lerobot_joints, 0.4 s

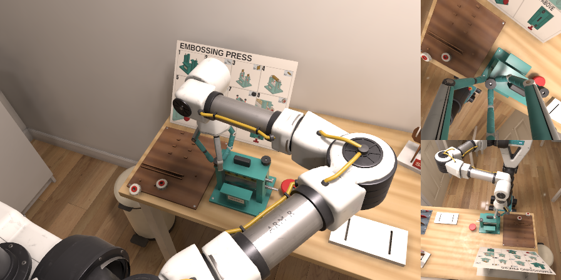R joints 97 33 -95 118 93 -87 168, 499 -45 147, 0 0 -100, 12 -99 0, 26, tips 0 -20 199, 16 9 199, -17 9 199. Torso joints 372. Base. Camera -16 -380 936, 55 37 -75, 47 -88 -9
{"j1.pos": 96.5, "j2.pos": 33.2, "j3.pos": -94.5, "j4.pos": 118.4, "j5.pos": 92.8, "j6.pos": -86.7, "j7.pos": 167.9, "grip.pos": 15, "thumb_x.pos": 0.0, "thumb_y.pos": -19.8, "thumb_z.pos": 198.8, "index_x.pos": 16.5, "index_y.pos": 8.7, "index_z.pos": 199.3, "middle_x.pos": -17.1, "middle_y.pos": 9.3, "middle_z.pos": 199.3, "t1.pos": 372.5, "forward.pos": 0.0, "left.pos": 0.0, "turn_left.pos": 0.0}

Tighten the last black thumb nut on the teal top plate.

{"j1.pos": 96.5, "j2.pos": 33.2, "j3.pos": -94.5, "j4.pos": 118.4, "j5.pos": 92.8, "j6.pos": -86.7, "j7.pos": 167.8, "grip.pos": 24, "thumb_x.pos": 0.0, "thumb_y.pos": -27.6, "thumb_z.pos": 198.8, "index_x.pos": 23.7, "index_y.pos": 14.1, "index_z.pos": 199.4, "middle_x.pos": -23.5, "middle_y.pos": 13.5, "middle_z.pos": 199.3, "t1.pos": 372.5, "forward.pos": 0.1, "left.pos": -0.1, "turn_left.pos": 0.0}
